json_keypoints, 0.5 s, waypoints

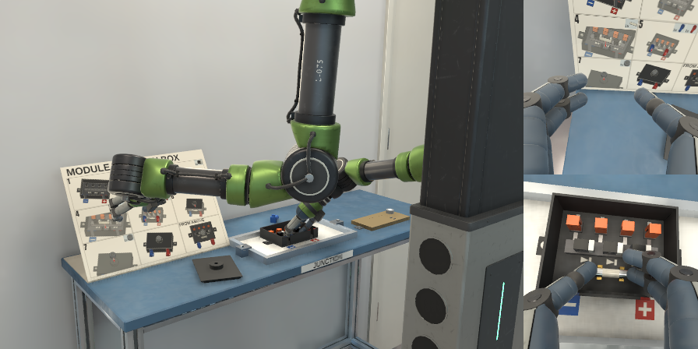R 523 -110 894, 60 0 -80, 16 -98 12, 29, tips 0 -23 145, 12 21 146, -12 25 147. L 502 402 1060, 82 -3 -58, -3 -100 0, 50, tips 0 34 146, 12 -33 146, -12 -33 147. Base. Camera -617 861 1434, 78 -58 -24, -60 -80 0
{"right": {"points": [451.6, -109.4, 990.5, 519.5, -85.7, 891.4, 527.3, -133.8, 897.4], "thumb": [0.0, -23.4, 145.1], "index": [11.5, 21.0, 145.9], "middle": [-11.5, 24.6, 146.9]}, "left": {"points": [403.7, 405.1, 1129.1, 500.6, 367.1, 1059.9, 502.6, 436.9, 1059.7], "thumb": [0.0, 34.3, 145.5], "index": [11.5, -32.7, 146.4], "middle": [-11.5, -32.5, 146.5]}, "base": [0.0, 0.0, 0.000]}

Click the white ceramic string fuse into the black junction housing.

{"right": {"points": [452.0, -109.3, 992.0, 520.5, -88.9, 893.3, 527.3, -130.4, 898.5], "thumb": [0.0, -20.4, 144.8], "index": [11.5, 20.0, 145.9], "middle": [-11.5, 20.2, 145.6]}, "left": {"points": [403.5, 405.0, 1129.1, 500.4, 367.0, 1059.9, 502.5, 437.0, 1059.8], "thumb": [0.0, 34.5, 145.6], "index": [11.5, -32.4, 146.5], "middle": [-11.5, -32.3, 146.5]}}
